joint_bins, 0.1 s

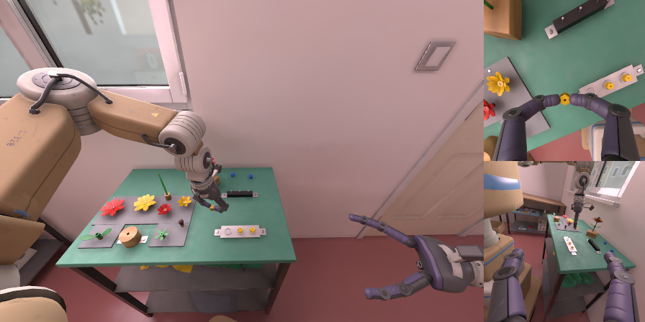R joints 38 49 -25 100 -71 38 115, 356 -154 168, -8 97 -21, 97 12 19, 126, tips 0 -74 146, 0 74 147. L joints 115 34 -116 118 -68 0 -101, 394 246 76, 16 0 -99, -4 -100 -1, 11, tips 0 15 130, 0 -13 131. Torso joints 406. Base. Camera 112 31 530, 75 29 -60, 36 -93 0

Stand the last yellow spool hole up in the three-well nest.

128 128 128 127 128 128 127 255 128 128 128 128 128 128 124 120 129 134 130 122 132 16 128 128 128 128 128 128 129 128 128 128
